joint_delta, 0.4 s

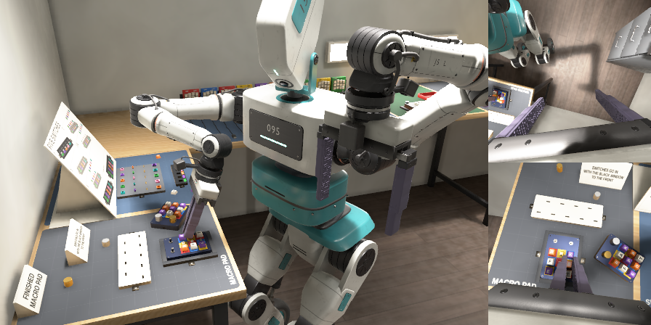R joints 95 23 -95 125 -105 96 126, 382 -84 842, 32 -14 -94, -41 -91 0, 14. L joints 3 135 16 94 137 -102 14, 342 398 1127, 0 0 -100, 0 100 0, 128. Torso joints 264. Base. Camera 857 723 1492, -58 -69 -43, -76 65 -1

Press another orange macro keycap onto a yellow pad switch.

R485499487496482491500486 L495501501498500502499500
